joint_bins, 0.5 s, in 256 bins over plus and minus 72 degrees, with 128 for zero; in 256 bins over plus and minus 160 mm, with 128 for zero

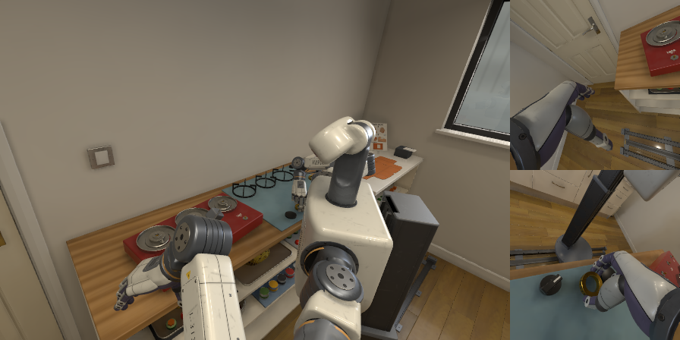R joints 88 124 -106 103 118 -94 -126, 138 -546 40, 0 0 -100, -19 98 0, 49, tips 15 13 125, 24 78 125, 6 78 126, -10 41 60, -21 40 54. L joints 101 82 -65 136 87 -92 53, 400 300 292, 0 0 -100, -100 0 0, 96, tips 15 12 123, 21 -106 124, 4 -106 125, -13 -107 122, -28 -104 102. Torso joints 693. Base. Camera 163 598 754, 18 -89 -42, -97 -22 6

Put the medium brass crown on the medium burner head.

130 118 144 145 137 128 161 83 130 144 124 127 120 126 128 120 126 128 129 125 129 129 126 128 128 128 128 128 128 128 255 128 128 128 128 128 128 128 128 128 128 128 128 128 128 128 128 128 128 128
